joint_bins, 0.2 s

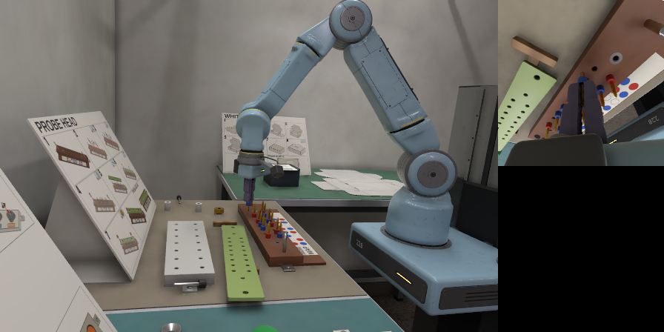R joints 24 29 11 118 -20 39 29, 481 -119 73, 0 0 -100, -72 -70 0, 3. Torso joints 448. Base. Camera 680 713 306, -22 -96 -17, -97 22 7

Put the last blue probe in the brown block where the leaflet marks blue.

132 126 128 134 129 123 126 0 128 128 128 128
